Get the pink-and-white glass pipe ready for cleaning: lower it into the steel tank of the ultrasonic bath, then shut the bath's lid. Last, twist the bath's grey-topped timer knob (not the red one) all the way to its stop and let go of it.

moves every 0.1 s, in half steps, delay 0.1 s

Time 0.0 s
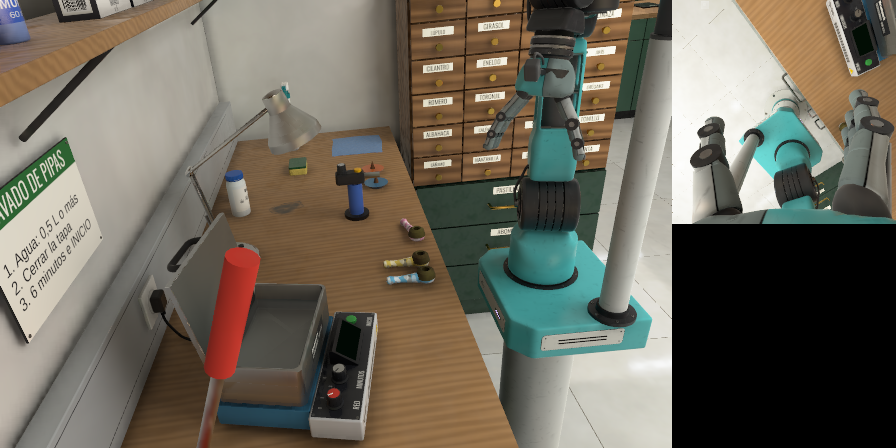C529 R566573433483595475415498552106t500436622i519562623m500562623r481562623

hold
R498502504500502500500t500503500i500496500m500496500r500496500
R496506509500506500500t500507500i500493500m500493500r500493500
R490514517499512502500t500510500i500490500m500490500r500490500
R484524528499520502500t500511499i500490499m500490499r500490499
R477534544499530502500t500509499i500490499m500490499r500490499
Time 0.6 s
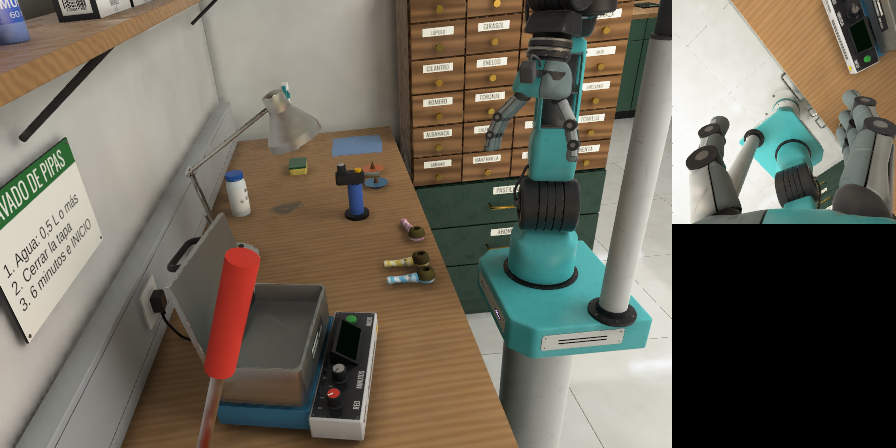C529 R565575435481595476417498556098t500442622i519555624m500555624r481555624

R469544556500540504500t500508500i500489500m500489500r500489500
R464552567499548506500t500506500i500489500m500489500r500489500
R459558571499552506500t500506500i500488500m500488500r500488500
R458558578500554504500t500507500i500488500m500488500r500488500
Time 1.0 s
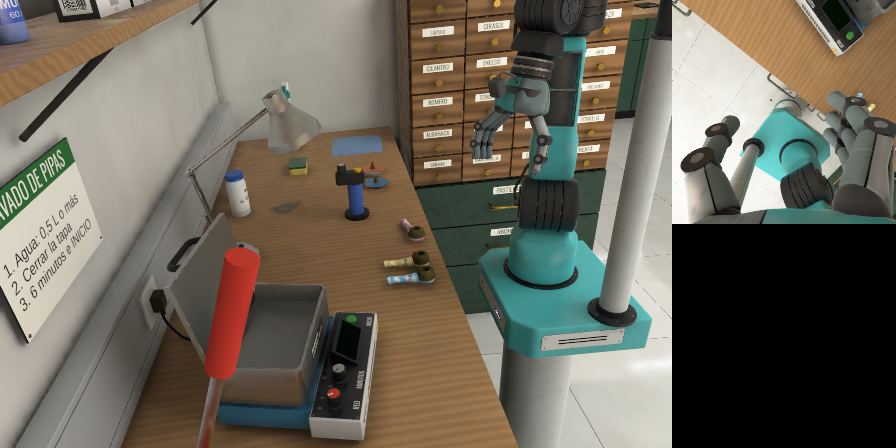C529 R559584446473595482435496576076t500452622i519543623m500543623r481543623

R461558577502552505500t500508499i500495500m500495500r500495500
R464558580502552505500t500509499i500495500m500495500r500495500
R467558582505552504500t500510500
R470556586505550504500t500499500i500499500m500499500r500499500
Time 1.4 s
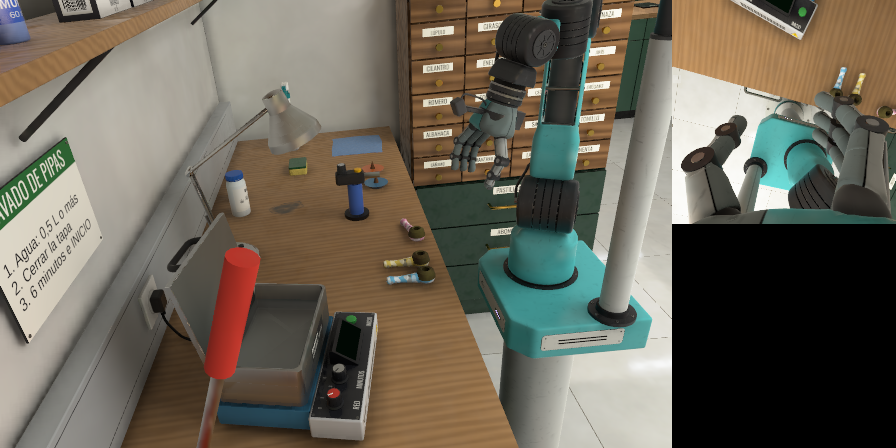C529 R550596462465594493468495595059t500459622i519533623m500533623r481533623

R476554588505548504500t500507500i500494500m500494500r500494500
R479554590503546504500t500501500i500499500m500499500r500499500
R480552588503546504500t500505500
R483552592505546504500t500505500i500499500m500499500r500499500
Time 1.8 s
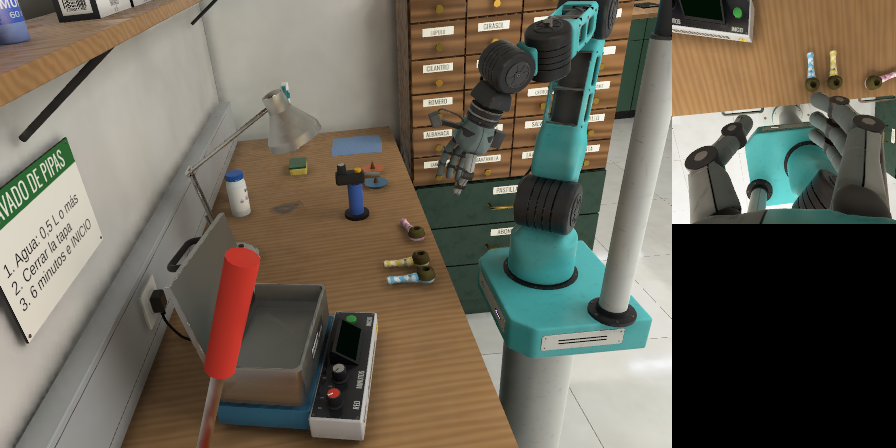C529 R545607481463593508503492600050t500464622i519529623m500529623r481529623

R481554595505548503500t500512498i500495499m500495499r500495499
R481554595505548503500t500502500i500501500m500501500r500501500
R480552592504546502500
R483552592504544500500
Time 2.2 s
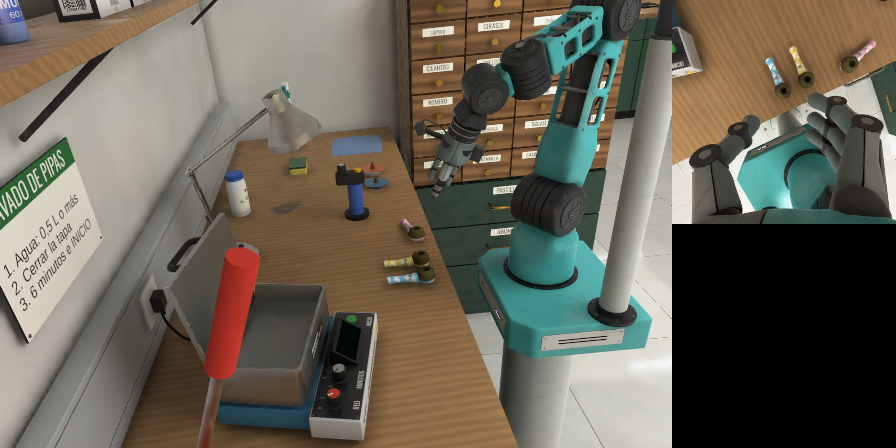C529 R541619500467592523537490592041t500471621i519527623m500527623r481527623

R483554592506544501500
R485556588506544501500
R485558586504542500500
R488564585504538500500
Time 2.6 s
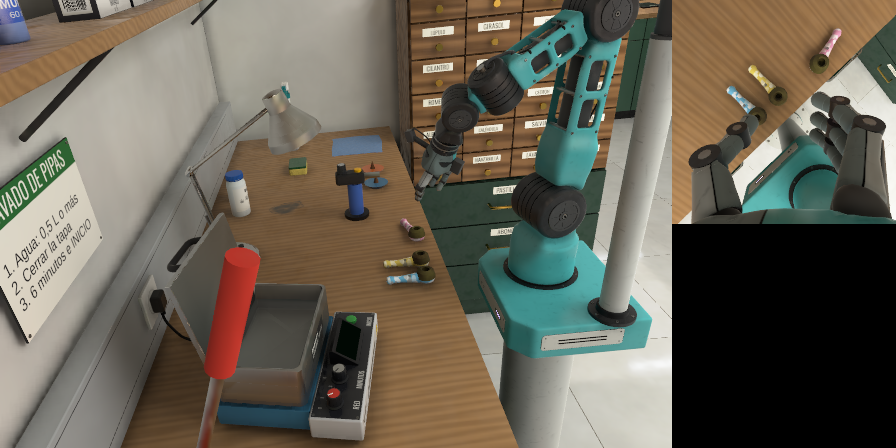C529 R538630519476591535564487576047t500468622i519530623m500530623r481530623

R489566583504536500500
R491568580504534500500
R492572581505532498500
R494570577505532498500
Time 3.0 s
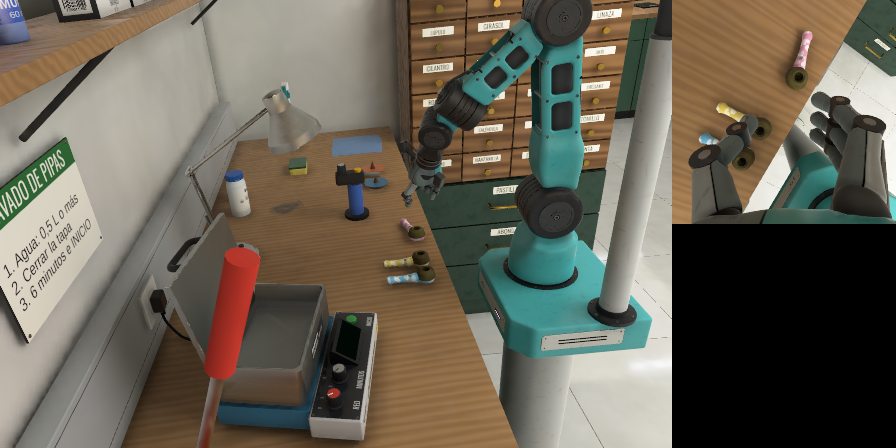C529 R535644537487590542582485556047t500468622i519530623m500530623r481530623

R493564570503530499500
R493556561503524499500
R496546549503518499500
R498530532503514499500
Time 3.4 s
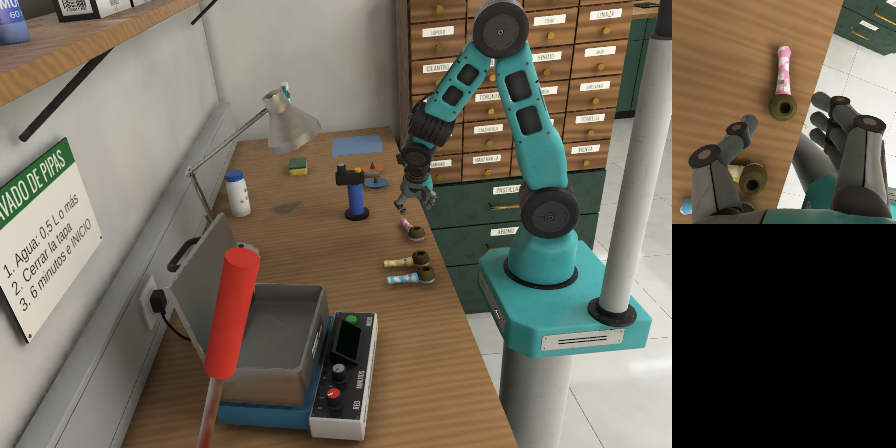C529 R534657552498589546591483537048t500468622i519530623m500530623r481530623

R499518521502510501500
R498510513
hold
hold
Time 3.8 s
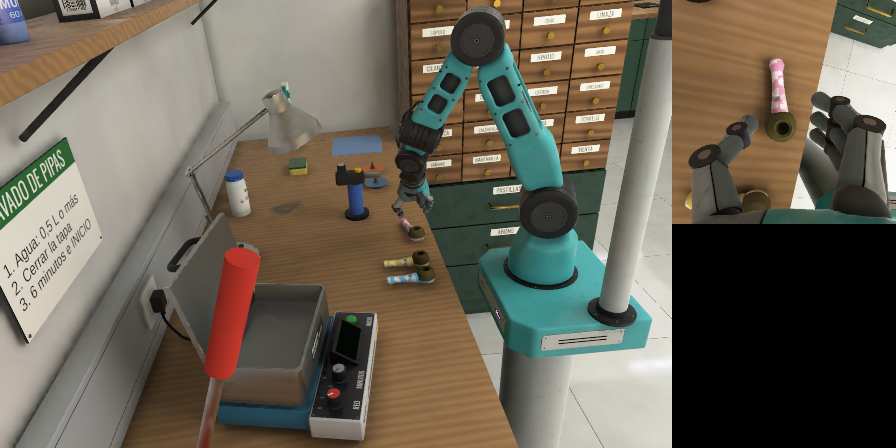C529 R534662558501588547594483530048t500468622i519530623m500530623r481530623

hold
R499506502t500502500i500498500m500498500r500498500
R498514508t500505500i500495500m500495500r500495500
R499528517
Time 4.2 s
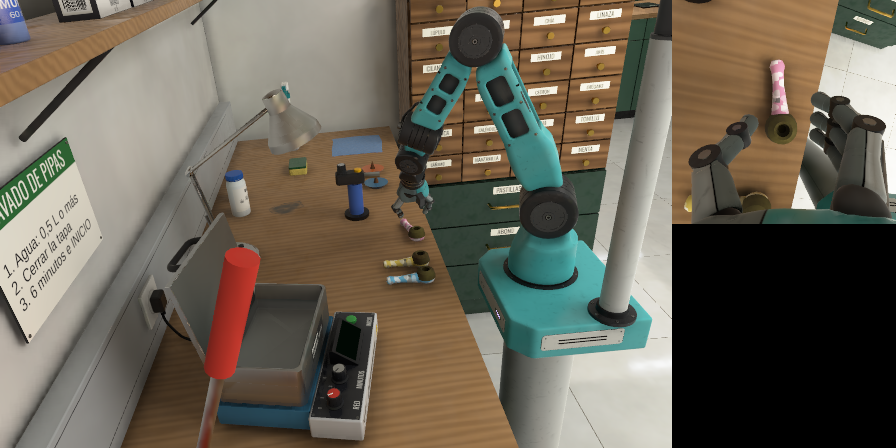C529 R534663558501588547594483530046t500469622i519530623m500530623r481530623

R497538525500498500500t500501500i500499500m500499500r500499500
R499546526t500506499i500497500m500497500r500497500
R499546520t500502500i500499500m500499500r500499500
R499542511t500504500i500498500m500498500r500498500
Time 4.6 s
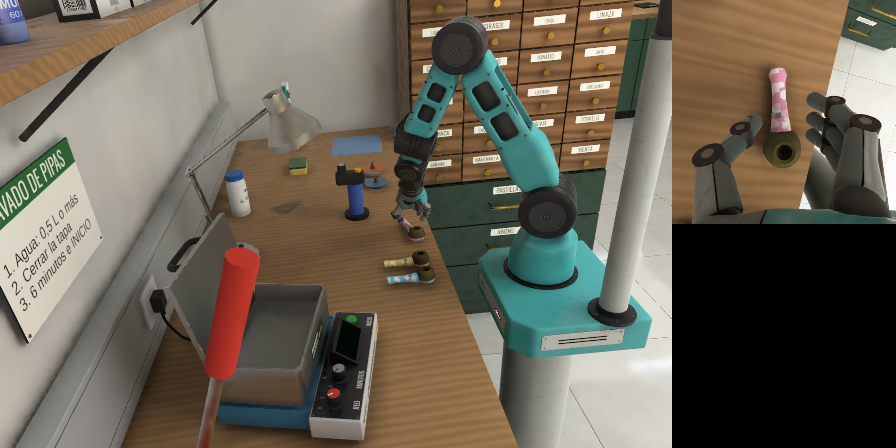C529 R533671563501588547593483531039t500473622i519526623m500526623r481526623

R498536504t500509498i500495499m500495499r500495499
R499524502t500499500i500499500m500499500r500499500
R500514500t500498500
R500506500
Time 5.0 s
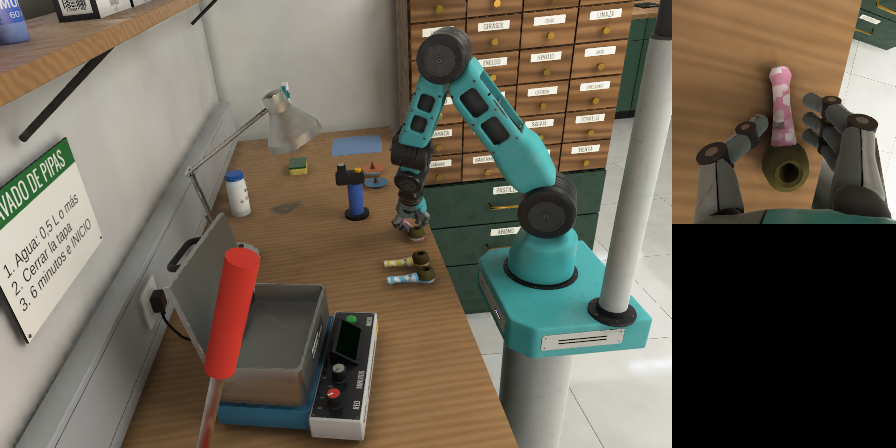C529 R533677564501588547593483531032t500477621i519523623m500523623r481523623

R500502500
hold
Rt500503500i500497500m500497500r500497500
Rt500504500i500495500m500495500r500495500
Rt500504500
Rt500504500i500495500m500495500r500495500
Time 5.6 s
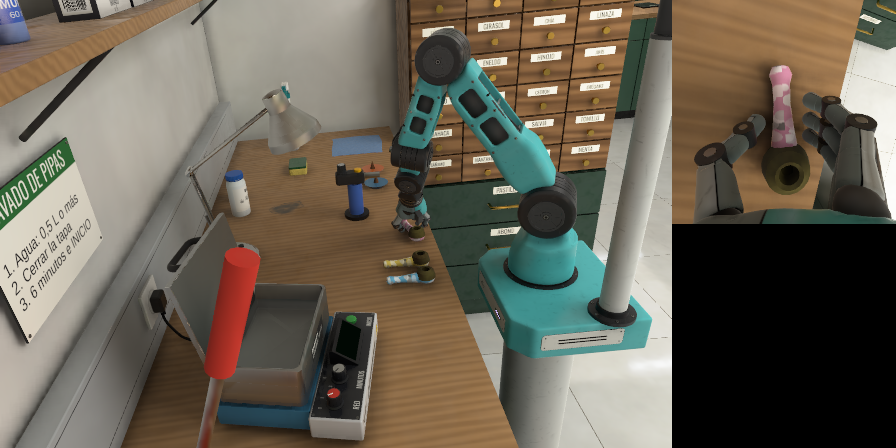C529 R533678564501588547593483531032t500476621i519522623m500522623r481522623

Rt500504500i500495500m500495500r500495500
Rt500504500i500495500m500495500r500495500
Rt500504500i500495500m500495500r500495500
Rt500504500i500495500m500495500r500495500
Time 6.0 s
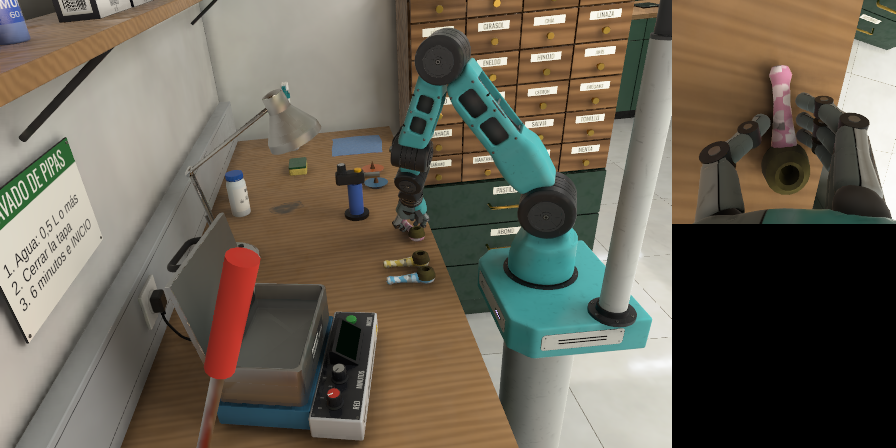C529 R533678564501588547593483531022t500480621i519517623m500517623r481517623

Rt500504500i500495500m500495500r500495500
Rt500499500i500495500m500499500r500495500
Ri500495500r500495500
Ri500495500r500500499
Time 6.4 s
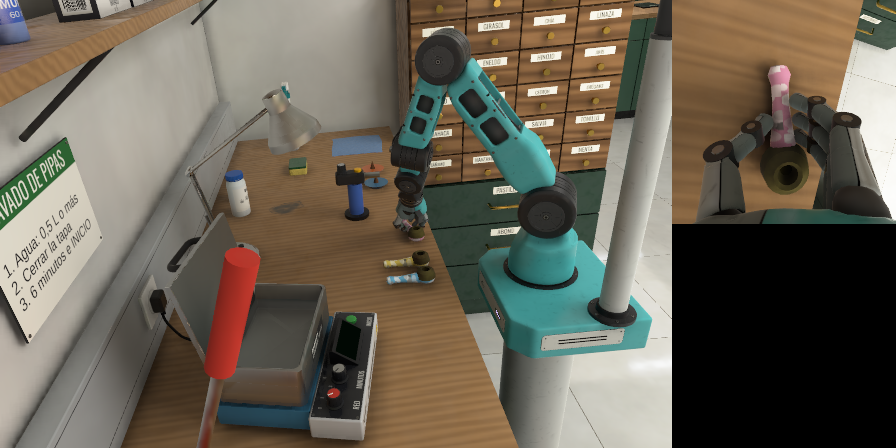C529 R533678564501588547593483531017t500482622i519511623m500514624r481512624

Ri500495500
Ri500497500
Rt500507498i500497498m500496499r500495499
Rt500513496i500495497m500493498r500491498
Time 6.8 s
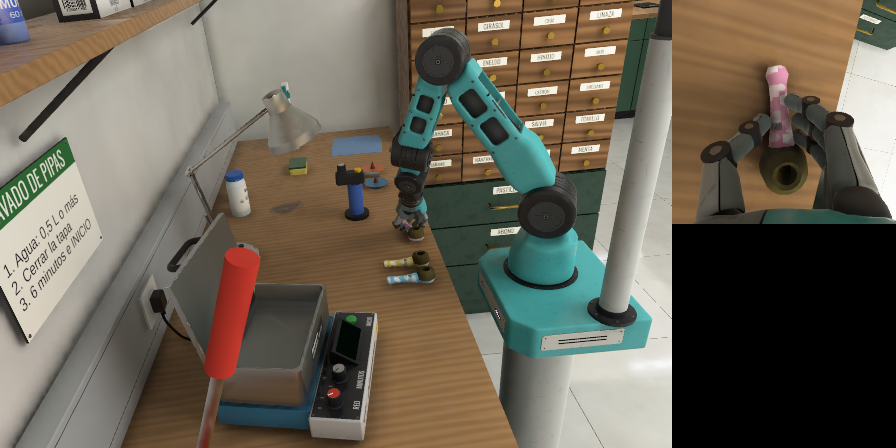C529 R533678564501588547593483531018t500480622i519508624m500514623r481512623

Rt500518493i500492496m500491497r500489497
Rt500516494
Ri500491496m500492497
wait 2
R500492500
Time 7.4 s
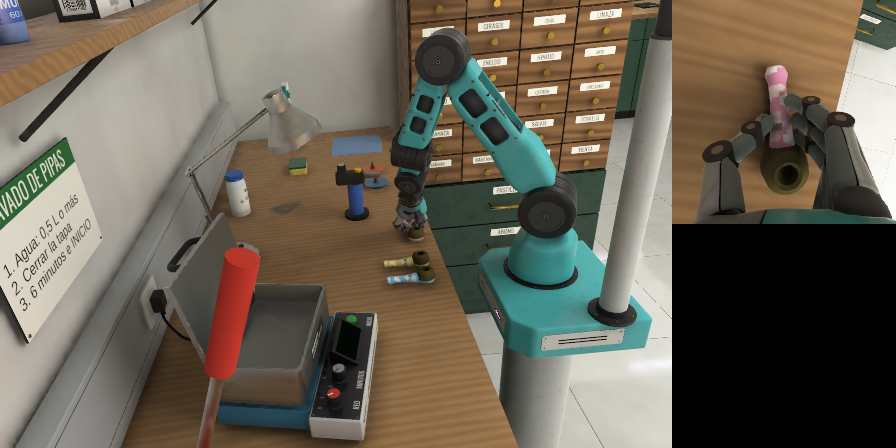C529 R533678564501588547593483531014t500483621i519508623m500512623r481510623

R499482497
R496468494500498500500
R494454490500496500500
R487434481500490500500
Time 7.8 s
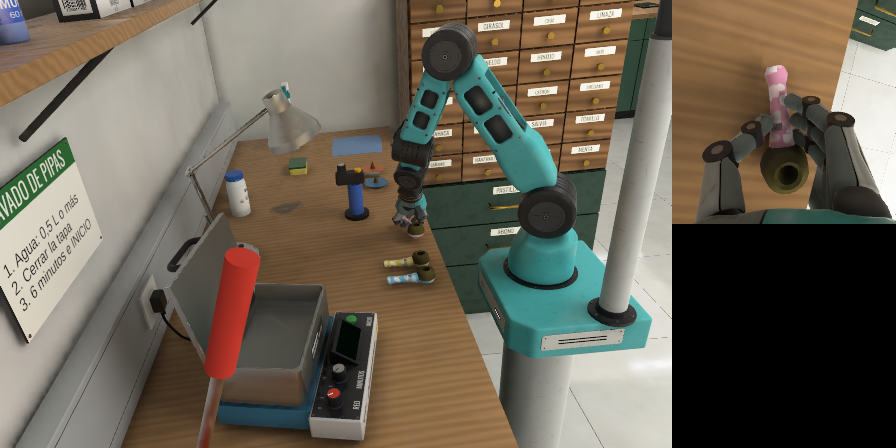C529 R532673563500588547593483532014t500483621i519508623m500512623r481510623

R482424469499482502500
R475420455499472502500
R470420446499464502500
R465424439498458504500
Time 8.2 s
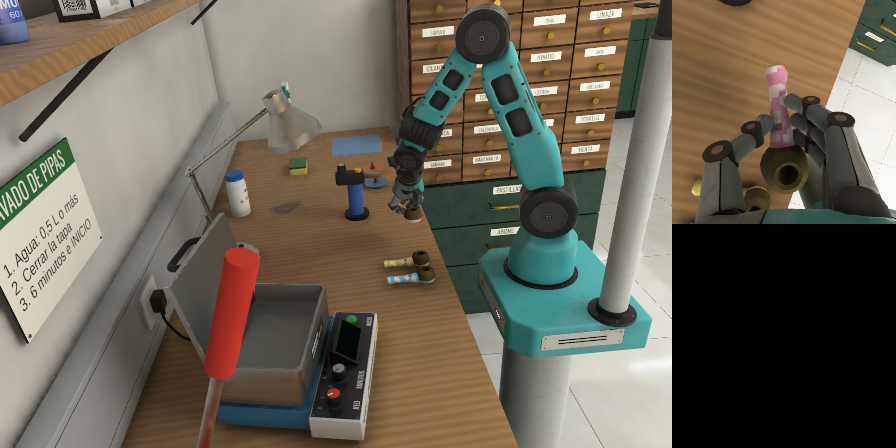C529 R528658555492588546587484546014t500483621i519508623m500512623r481510623

R461426433498452504500
R457436428498452504500
R457448424498454504500
R452462419498456504500r500489496
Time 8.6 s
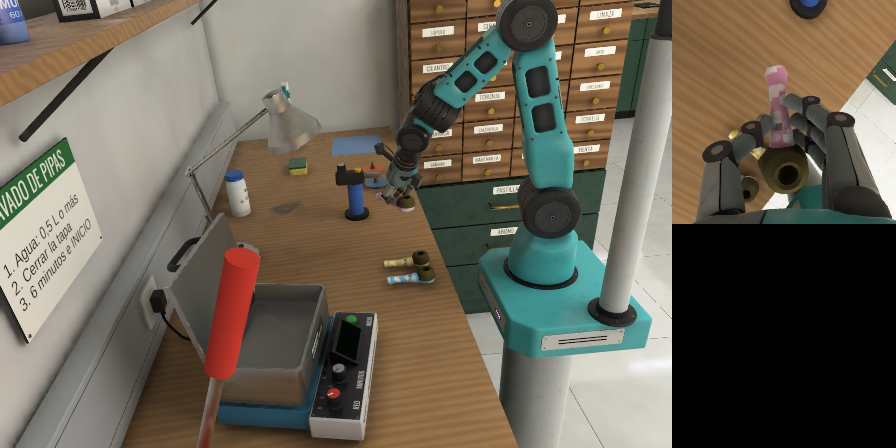C529 R520643541476588540568486572014t500483621i519508623m500512623r481510623

R448472413498456504500
R446484410496458503500
R446490408496458503500
R445494407496458503500
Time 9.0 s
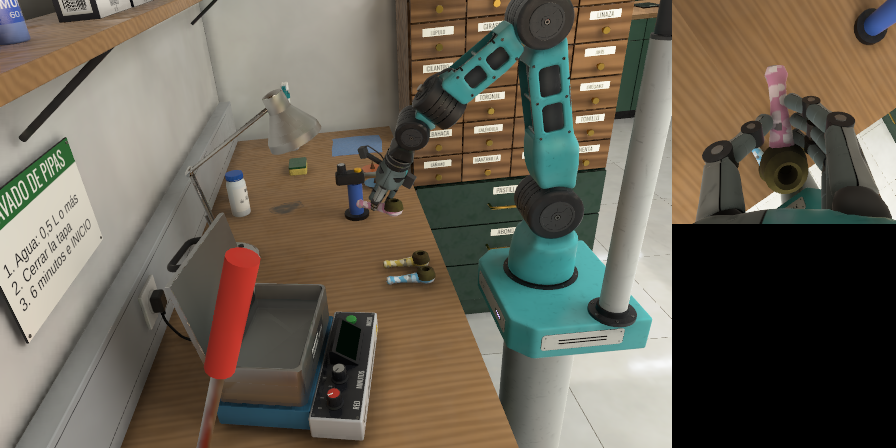C529 R509638523463588529543488590014t500482621i519508623m500512623r481510623

R444492404496458503500
R444494404495458502500
R444494404495458502500
R443492406495458502500
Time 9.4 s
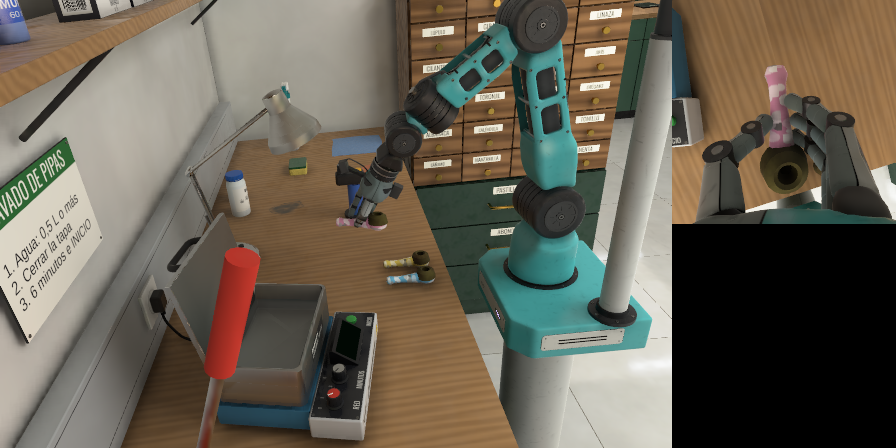C529 R497637502455588514514491599014t500482621i519508623m500512623r481510623

R445492407495458502500
R445492407496458500500
R445494407496458500500
R443494406496458500500
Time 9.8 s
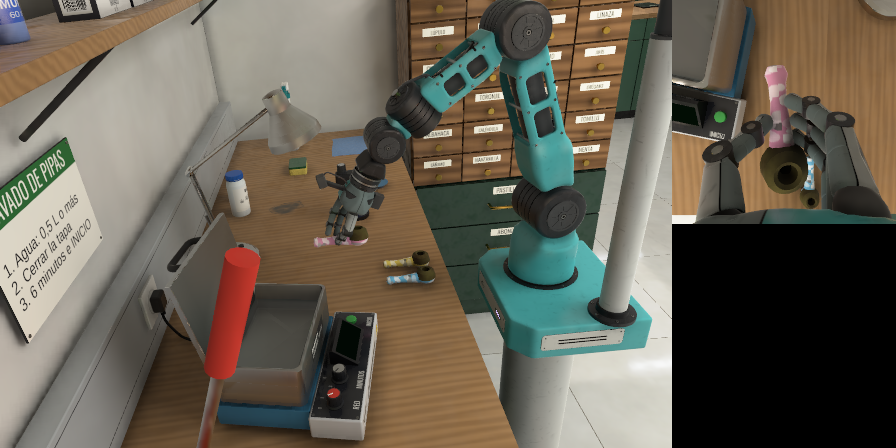C529 R485635482453588498484493598014t500482621i519508623m500512623r481510623

R444492409496460500500
R443492406496460500500
R443494406496458500500
R443498406496458500500
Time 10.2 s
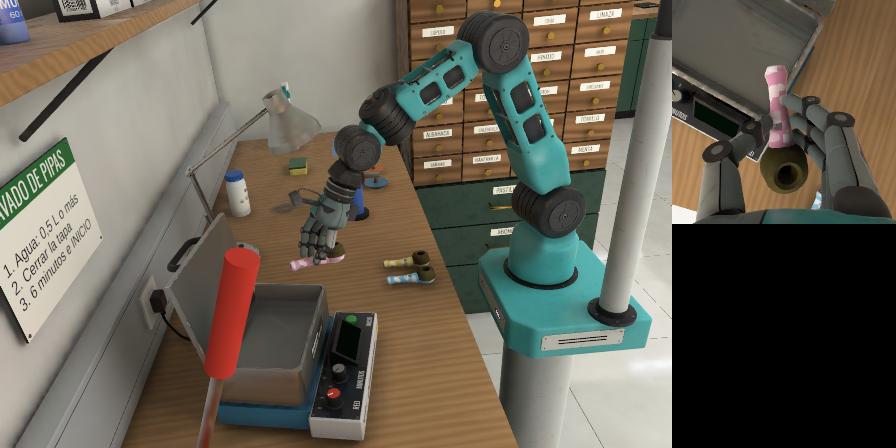C529 R474633462456588482456496589014t500482621i519508623m500512623r481510623

R445500407496460500500
R444506409496462498500
R447510412496464498500r500489495
R454512425496470498500
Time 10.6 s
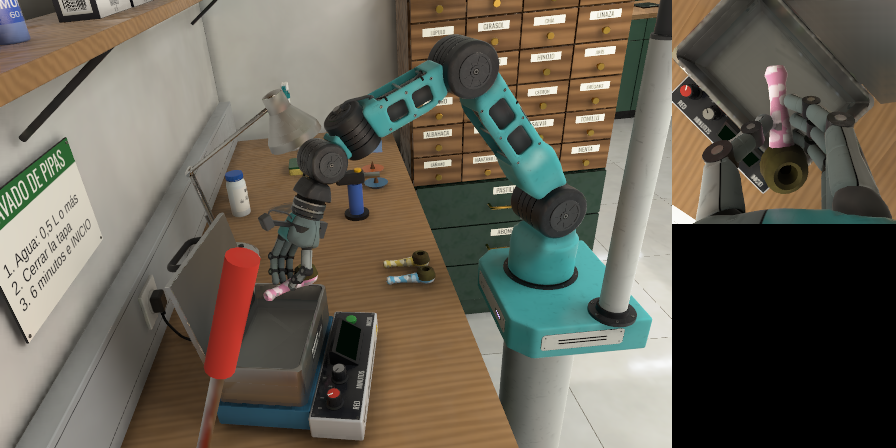C529 R462634443464588469432498573014t500482621i519508623m500512623r481510623

R463510438496476498500
R475506459498484499500
R483504474498490499500
R492502489
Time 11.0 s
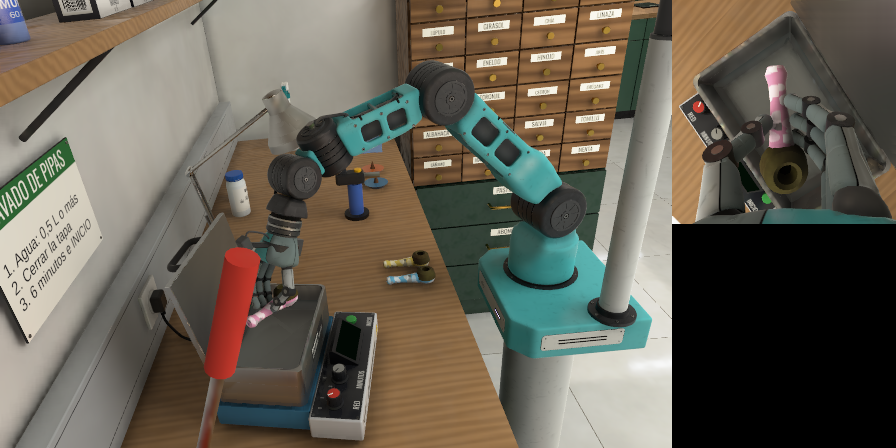C529 R456636432470588463422500562014t500482621i519508623m500512623r481510623

R497502496499498502500
hold
hold
R499508502
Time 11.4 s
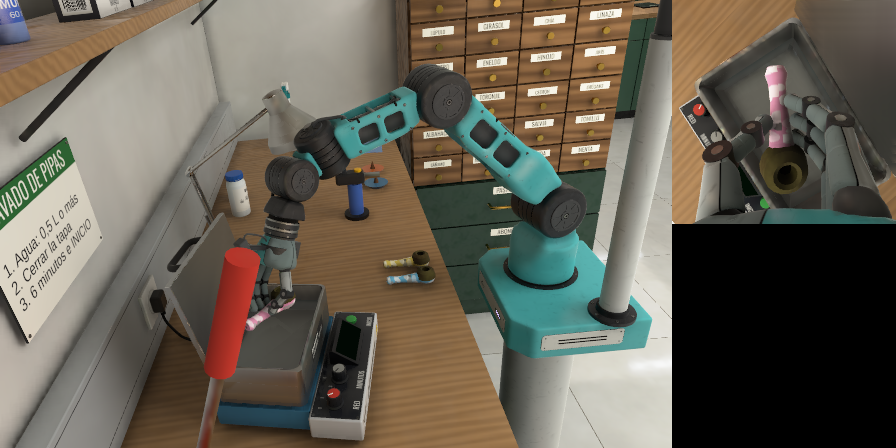C529 R455636430470587461420500561014t500482621i519508623m500512623r481510623

R498518504
R497538507
R497554507
R497568507
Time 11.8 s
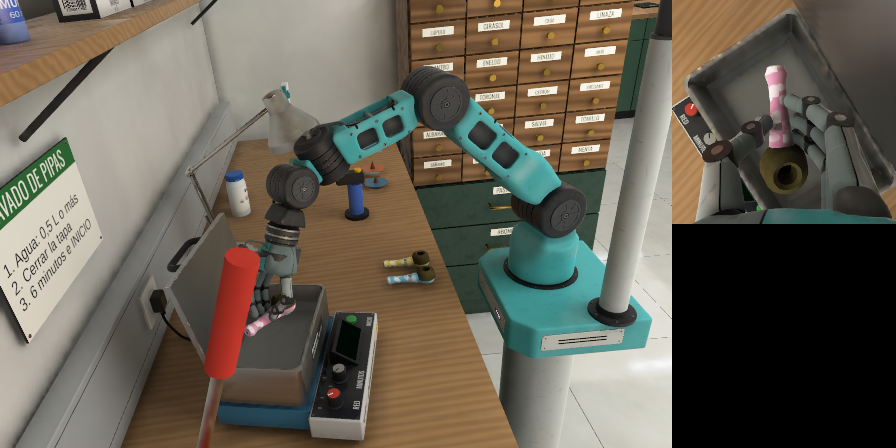C529 R454641431470587461420500561014t500482621i519508623m500512623r481510623

R497570505
R498568504m500493497r500488494
R499558502
R500544500t500516493m500492497r500490496
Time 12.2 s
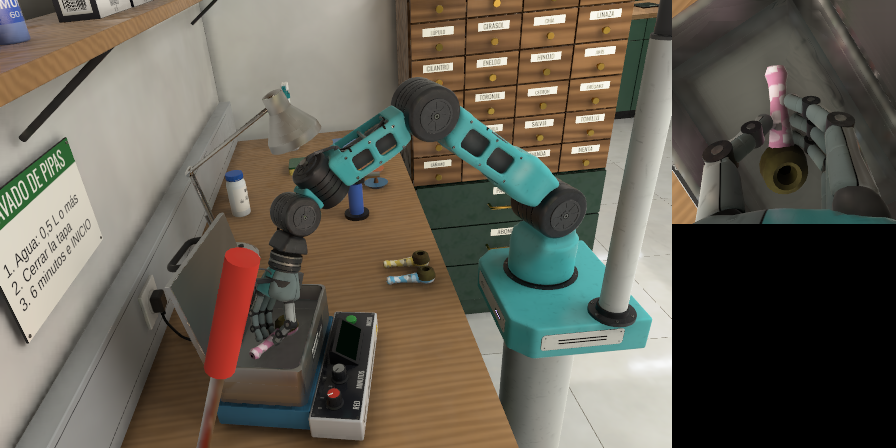C529 R454655432470587461421500561014t500482621i519508623m500512623r481510623

R500532500
R500520500
R500512500r500491497
R500508500t500509496i500498498m500498498r500497498
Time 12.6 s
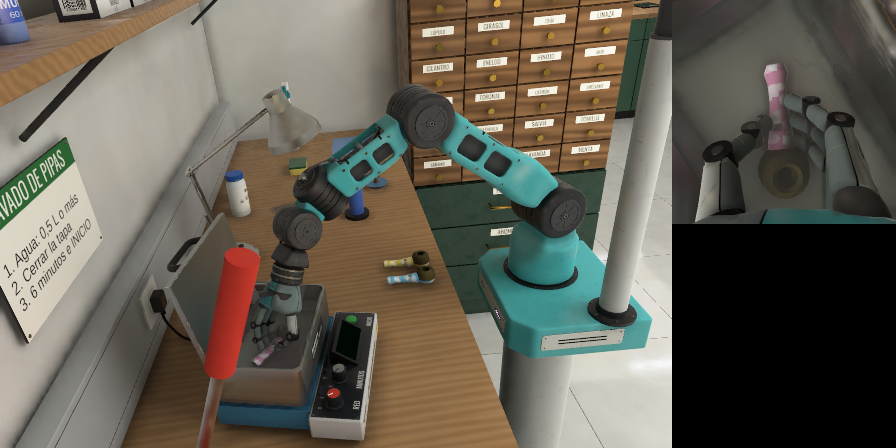C529 R453661432470587461420500561014t500483621i519508623m500512623r481510623

Rt500496500i500512500m500509500r500510500
Rt500487501i500518500m500514501r500516500
Rt500485501i500520500m500517500r500516500
Rr500516500
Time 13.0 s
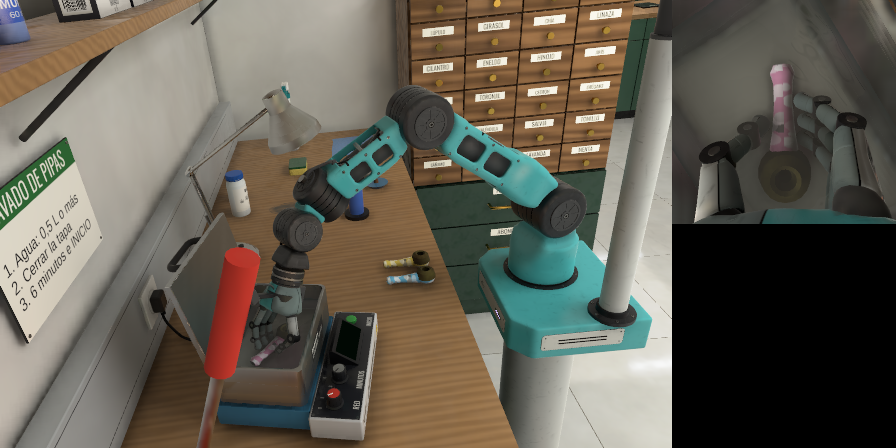C529 R453662432470587461420500561028t500478621i519519623m500521623r481519623

Rt500493500m500507500r500514500
Rt500497500r500511500
Rt500499500
hold
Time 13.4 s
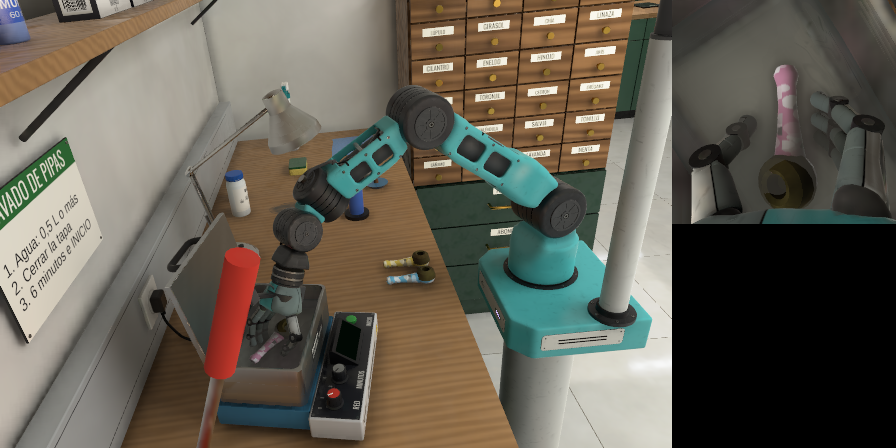C529 R453662432470587461421500561046t500469622i519529623m500530623r481534623

Rr500501500
Rr500499500
Rr500497500
Rr500496500
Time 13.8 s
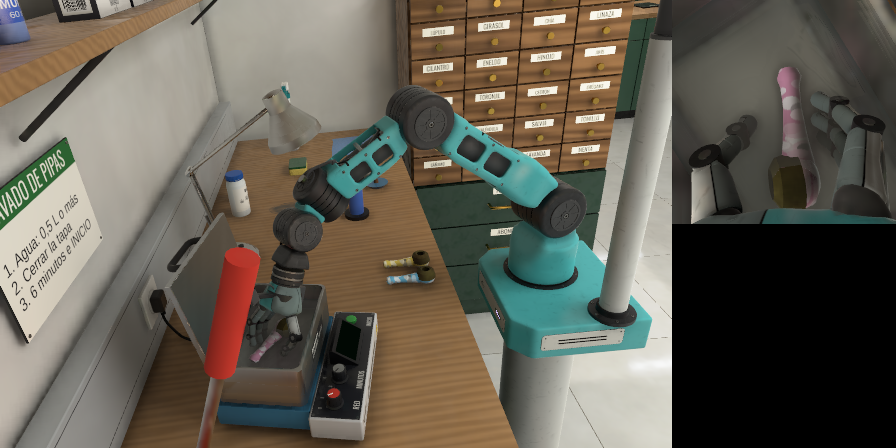C529 R453662432470587461421500561047t500469622i519530623m500530623r481535623

Rr500495500
Rr500495500
hold
R500498500r500497500
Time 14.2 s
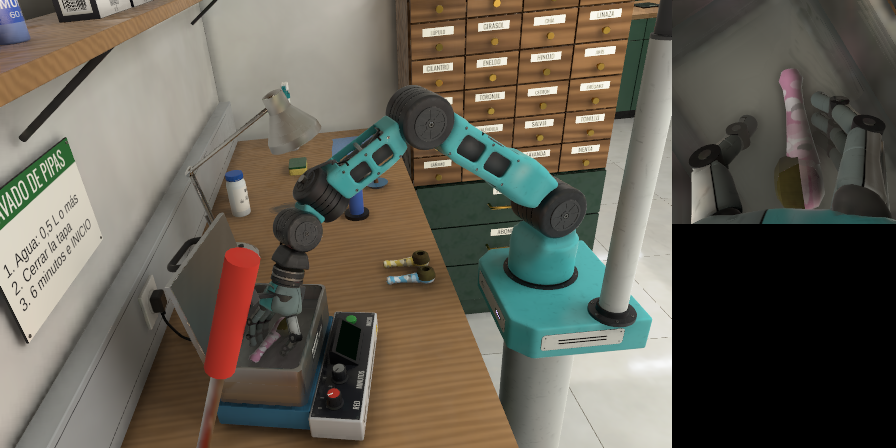C529 R453662432470587461421500561047t500469622i519530623m500530623r481531623

R500490500
R500480500r500499500
R500460500r500501500
R500440500502498501500t500499500i500501500m500501500r500502500
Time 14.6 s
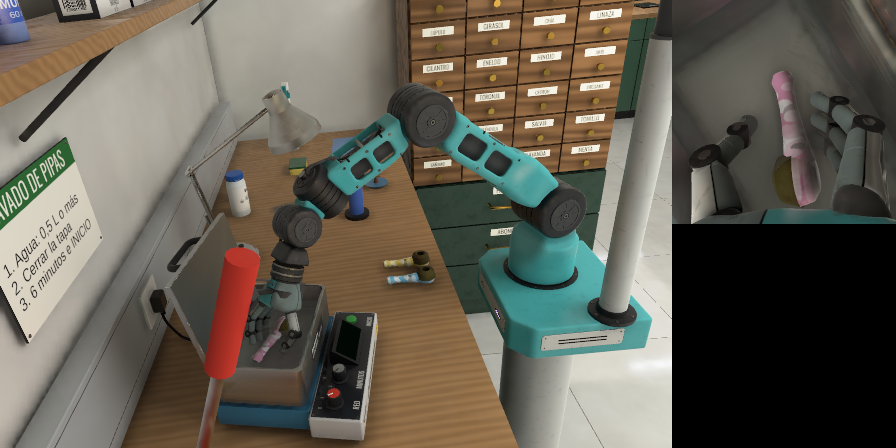C529 R453659432470587461421500561047t500469622i519530623m500530623r481529623

R500418500503496508500t500495500i500505500m500504500r500506500
R502404501505494513500t500499500i500501500m500501500r500502500
R501400503512492521500t500496500i500504500m500504500r500504500
R498406504517490528500t500494500i500506500m500506500r500506500
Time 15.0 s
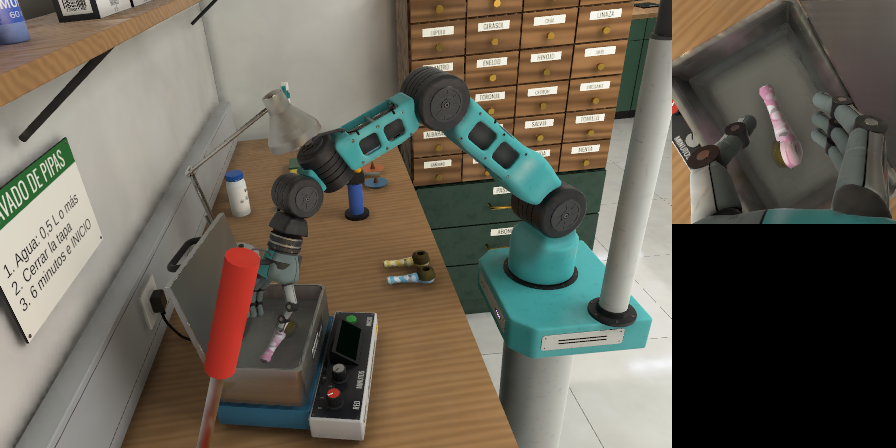C529 R454641432465586463419492558051t500467622i519532623m500532623r481532623

R495414502526488534500
R491422505531488537500t500495500
R488426503538488536500
R483428507543490531500
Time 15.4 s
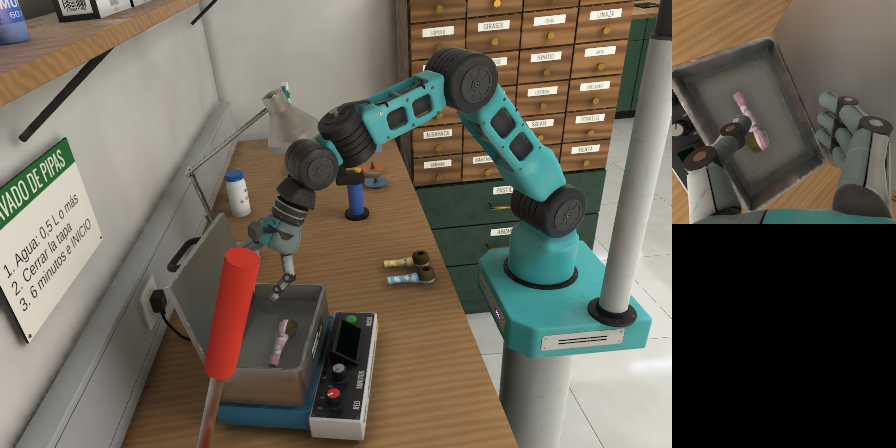C529 R452626433450582473419466549060t500462622i519537623m500537623r481537623

R475432506548492525500i500501500
R467438509550494521500
R452452508546496515500
R439466511540496510500
